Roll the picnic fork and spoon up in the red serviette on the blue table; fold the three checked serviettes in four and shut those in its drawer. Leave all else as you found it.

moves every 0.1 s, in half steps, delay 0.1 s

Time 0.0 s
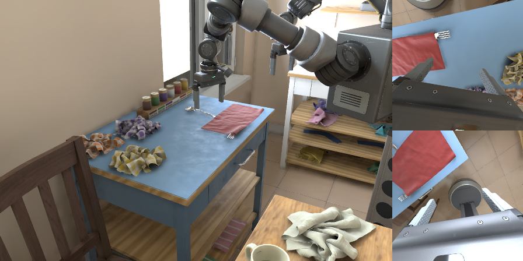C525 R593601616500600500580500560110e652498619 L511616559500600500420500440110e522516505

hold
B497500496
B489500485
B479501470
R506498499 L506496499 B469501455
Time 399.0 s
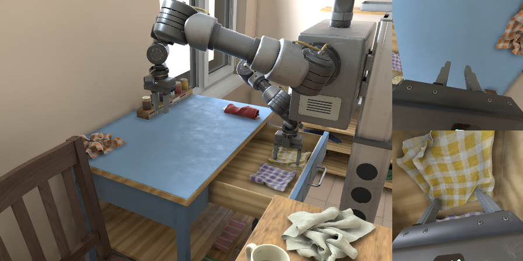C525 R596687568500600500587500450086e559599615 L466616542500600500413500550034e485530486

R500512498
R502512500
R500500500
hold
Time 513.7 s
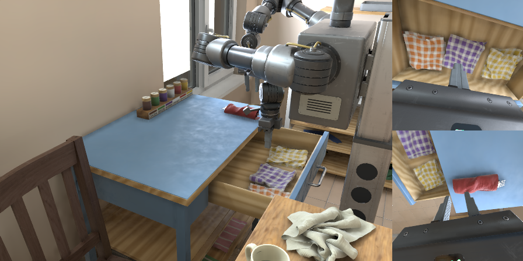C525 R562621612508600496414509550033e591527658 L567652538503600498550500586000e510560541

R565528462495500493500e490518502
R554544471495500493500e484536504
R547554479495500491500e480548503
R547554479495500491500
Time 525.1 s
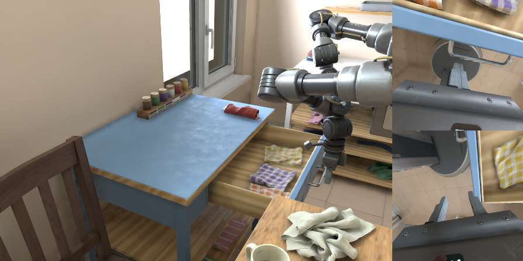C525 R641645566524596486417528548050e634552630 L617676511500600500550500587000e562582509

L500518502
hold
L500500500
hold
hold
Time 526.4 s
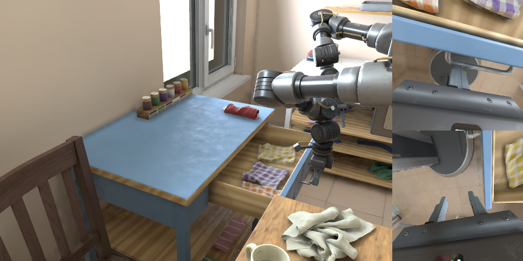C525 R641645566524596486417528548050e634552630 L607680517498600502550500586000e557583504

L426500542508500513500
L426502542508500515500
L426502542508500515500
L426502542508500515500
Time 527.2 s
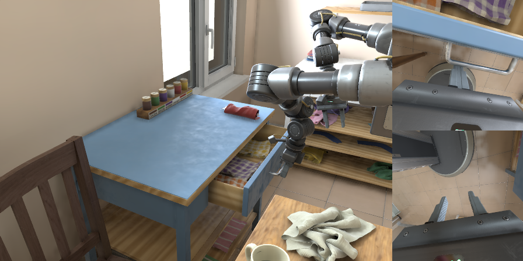C525 R641645566524596486417528548050e634552630 L581681532482598511550500587000e551576499

L426500542508500513500
L426500542508500513500
L428500542508500515500
L431500539506500513500
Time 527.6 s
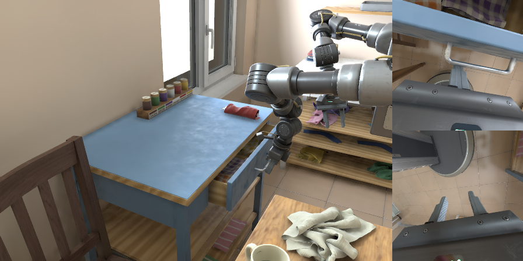C525 R641645566524596486417528548050e634552630 L568681540475595515550500586000e549576498

L442500533506498511500e494512489
L455500525505498509500e494516487
L472500514
L481498509
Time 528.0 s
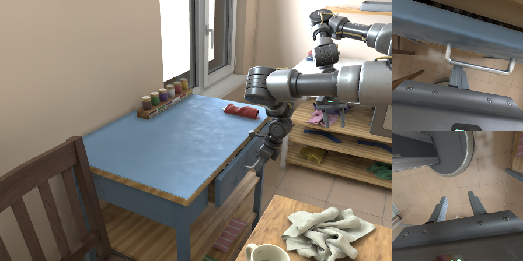C525 R641645566524596486417528548050e634552630 L559681545469593518550500587000e548578496

L489498506503500504500
hold
hold
hold
L485498506
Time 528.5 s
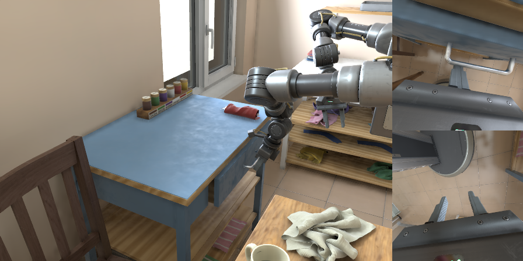C525 R641645566524596486417528548050e634552630 L558681545468593519550500587000e548578496

L481498509
L478498512
L478498512
L479498511
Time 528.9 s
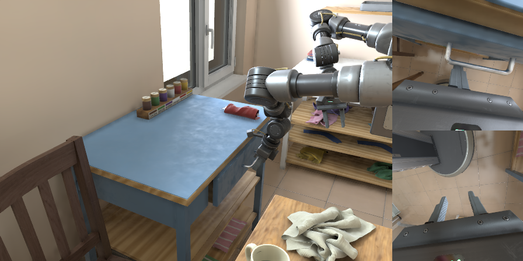C525 R641645566524596486417528548050e634552630 L557681546468593519550500586000e548578496

L479498509
L479498511
L478498512
L478498512
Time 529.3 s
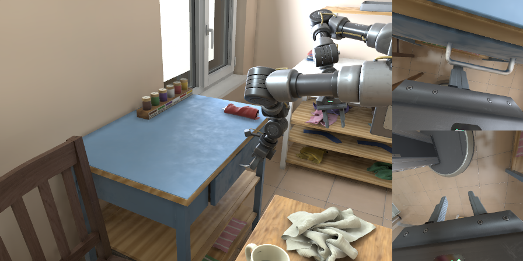C525 R641645566524596486417528548050e634552630 L555681547468593519550500586000e548578495

L478498512
L479498511
L479498511
L479498511
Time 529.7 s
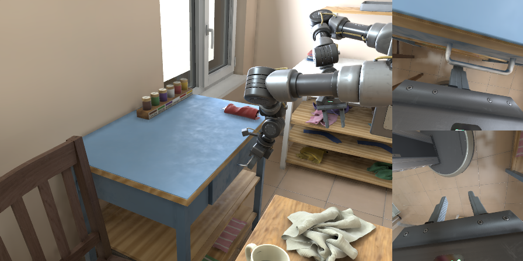C525 R641645566524596486417528548050e634552630 L553681548468593518550500587000e548577495

L478498512
L478498512
L478498512
L479496509
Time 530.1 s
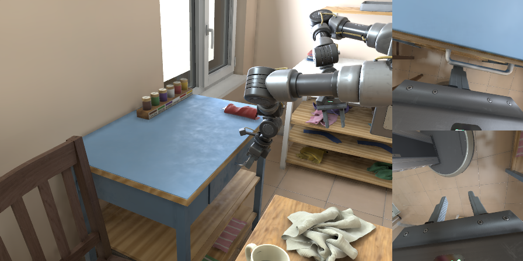C525 R641645566524596486417528548050e634552630 L550681550468593519550500587000e548577495

L479496509
L476496512
L472496514503498506500
L498502500500500500500
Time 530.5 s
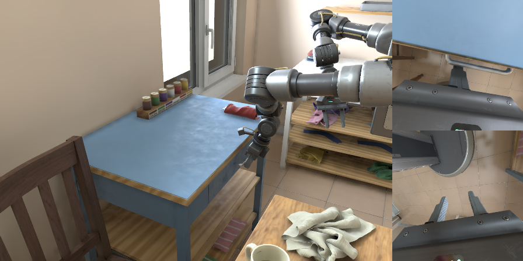C525 R641645566524596486417528548050e634552630 L550681550469593518551500586000e548577495

hold
hold
hold
hold
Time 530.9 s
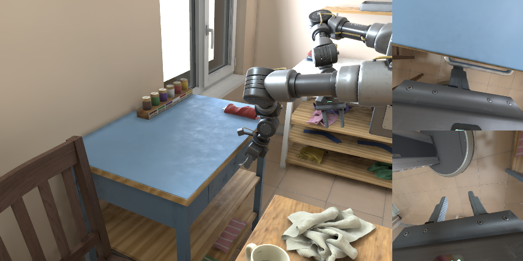C525 R641645567524596486417528548050e634552630 L550682550470594518551500586000e548577495

hold
L519496489
L541490475500500500540
L559474461497500494540
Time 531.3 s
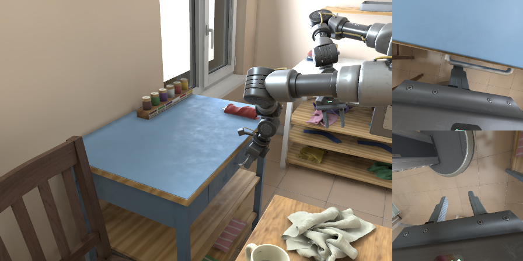C525 R641645567524596486417528548050e634552630 L551681549469593518551500586000e548577495

L563458450494500489540
L564452444492498487536e489462494
L564450444490498485531
L560446442490500485500
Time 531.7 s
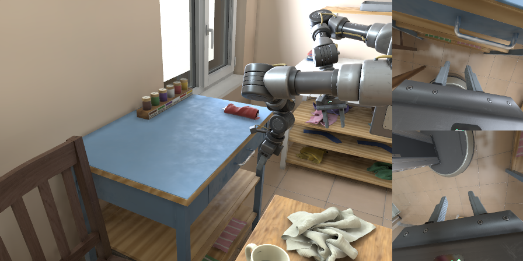C525 R641645566524596486417528548050e634552630 L562675541474595516550499586036e545572493

L556444443490500485500
L552442441492500487500
L552442441492500485500
L552442441490500485500e495452493
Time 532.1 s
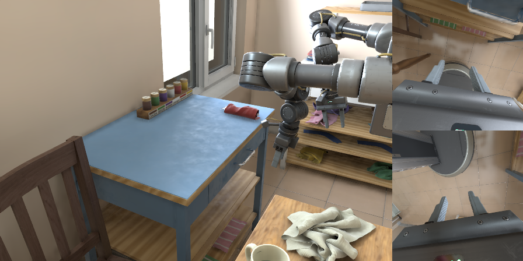C525 R641645566524596486417528548050e634552630 L575663529484598510550500587060e543564491

L550446446490500487500e500440500
L531466465e500456500
L512488488497500496500e502482502
Le500498500
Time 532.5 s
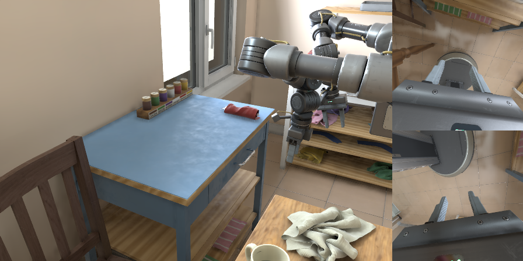C525 R641645566524596486417528548050e634552630 L585651517493600504550500587060e543554490

L500500500
hold
hold
hold
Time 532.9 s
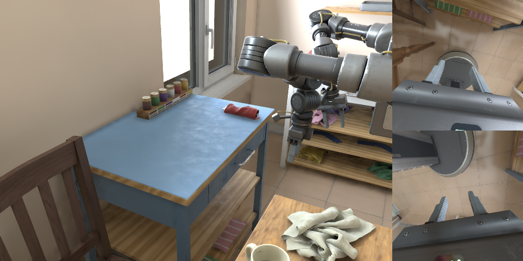C525 R641645566524596486417528548050e634552630 L585651517494600504550500587060e543554490

hold
hold
hold
hold
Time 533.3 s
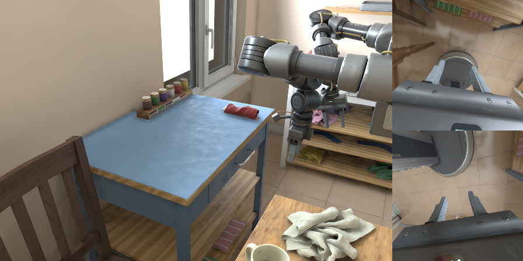C525 R641645566524596486417528548050e634552630 L585651517494600504550500587060e543554490

hold
hold
hold
hold
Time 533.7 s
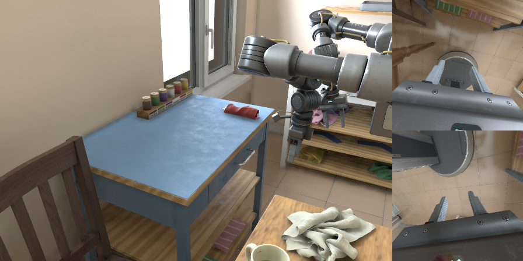C525 R641645566524596486417528548050e634552630 L585651517494600504550500587060e543554490

done
